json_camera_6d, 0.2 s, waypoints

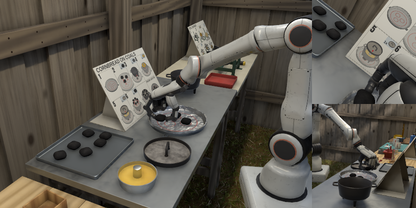R 22 72 1273, -4 91 41, -92 -19 33, 23, tips 24 36 154, 24 98 156, 9 64 89, -14 61 80, -31 60 72. Base. Camera 638, 2 -91 -42
{"arm": {"position": [0.022, 0.072, 1.273], "rotation": [-0.382, 0.364, -0.850, -0.924, -0.188, 0.334], "gripper": 0.023, "thumb": [0.024, 0.036, 0.154], "index": [0.024, 0.098, 0.156], "middle": [0.009, 0.064, 0.089], "ring": [-0.014, 0.061, 0.080], "little": [-0.031, 0.060, 0.072]}, "base": [0.000, 0.000, 0.000]}

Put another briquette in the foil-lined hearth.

{"arm": {"position": [0.052, 0.063, 1.304], "rotation": [-0.399, 0.370, -0.839, -0.917, -0.185, 0.355], "gripper": 0.008, "thumb": [0.024, 0.040, 0.153], "index": [0.024, 0.094, 0.155], "middle": [0.009, 0.064, 0.088], "ring": [-0.014, 0.060, 0.080], "little": [-0.031, 0.060, 0.072]}, "base": [0.000, 0.000, 0.000]}
